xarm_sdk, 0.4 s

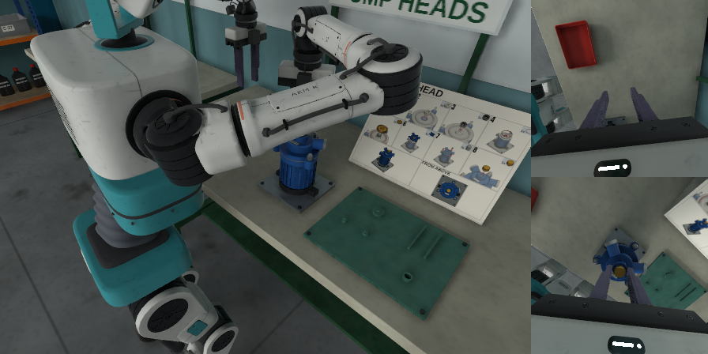R 439 -95 200, 1 0 -100, 60 -80 0, 35. L 488 216 219, 0 0 -100, 99 12 0, 52. Base. Camera -101 -614 625, 49 61 -63, 78 -62 1
right.set_servo_cartesian([438.8, -95.4, 199.7, 180.0, -0.5, 36.7])
right.set_gripper_position(230)
left.set_servo_cartesian([488.0, 215.5, 219.5, 179.8, 0.2, 96.7])
left.set_gripper_position(345)
base.move(0.0, 0.0, 0.0)

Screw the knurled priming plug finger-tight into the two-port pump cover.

right.set_servo_cartesian([438.5, -95.5, 199.5, 179.9, -0.4, 39.4])
right.set_gripper_position(0)
left.set_servo_cartesian([487.9, 215.7, 219.3, 179.8, 0.2, 96.7])
base.move(-0.2, 0.0, 0.0)
